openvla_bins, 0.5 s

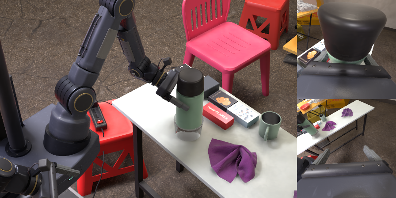R -190 247 1311, 77 29 56, 20 73 -65, 110. L 155 -1 1814, 84 54 -2, -40 60 -69, 97. Camera 1979, -1 -76 -65

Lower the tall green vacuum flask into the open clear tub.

128 128 128 128 128 128 255 128 135 134 128 128 128 200
